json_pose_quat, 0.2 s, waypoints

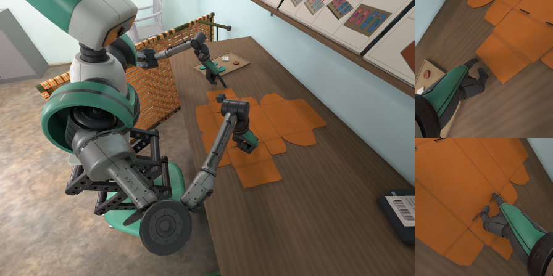R 465 -207 819, -36 -7 -93, 91 17 -37, 0, tips 39 83 86, 32 150 88, 6 40 64, -9 38 58, -21 38 54. L 471 256 818, -35 5 -94, -92 15 35, 0, tips 39 -83 86, 31 -143 98, 5 -40 64, -9 -37 58, -21 -38 54. Base. Camera 289 -594 1369, 13 65 -75, 97 -24 -4
{"right": {"position": [0.465, -0.207, 0.819], "rotation": [0.119, -0.629, -0.754, 0.147], "gripper": 0.000, "thumb": [0.039, 0.083, 0.086], "index": [0.032, 0.150, 0.088], "middle": [0.006, 0.040, 0.064], "ring": [-0.009, 0.038, 0.058], "little": [-0.021, 0.038, 0.054]}, "left": {"position": [0.471, 0.256, 0.818], "rotation": [0.118, 0.637, -0.750, -0.134], "gripper": 0.000, "thumb": [0.039, -0.083, 0.086], "index": [0.031, -0.143, 0.098], "middle": [0.005, -0.040, 0.064], "ring": [-0.009, -0.037, 0.058], "little": [-0.021, -0.038, 0.054]}, "base": [0.000, 0.000, 0.000]}

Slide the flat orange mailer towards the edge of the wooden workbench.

{"right": {"thumb": [0.040, 0.083, 0.085], "index": [0.026, 0.141, 0.099], "ring": [-0.010, 0.038, 0.058], "little": [-0.021, 0.038, 0.055]}, "left": {"position": [0.468, 0.255, 0.814], "rotation": [0.127, 0.631, -0.752, -0.147], "index": [0.025, -0.141, 0.099], "middle": [0.005, -0.041, 0.064], "ring": [-0.010, -0.037, 0.058]}, "base": [-0.025, 0.000, -0.002]}
